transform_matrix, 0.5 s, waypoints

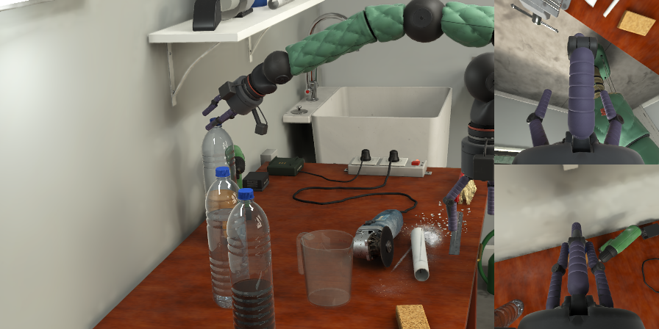R 476 -952 318, 30 -76 -57, -70 -58 41, 35. L 567 -60 295, 0 0 -100, 0 -100 0, 102. Camera 1608 705 795, -57 -77 -29, -79 61 -6
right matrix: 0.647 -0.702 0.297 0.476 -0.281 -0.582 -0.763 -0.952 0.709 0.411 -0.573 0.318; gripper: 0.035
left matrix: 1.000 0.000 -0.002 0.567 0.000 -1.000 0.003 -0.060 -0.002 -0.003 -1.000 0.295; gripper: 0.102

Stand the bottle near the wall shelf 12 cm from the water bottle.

right matrix: 0.646 -0.702 0.298 0.477 -0.280 -0.581 -0.764 -0.949 0.710 0.410 -0.573 0.335; gripper: 0.000
left matrix: 1.000 0.000 -0.001 0.567 0.000 -1.000 0.001 -0.059 -0.001 -0.001 -1.000 0.295
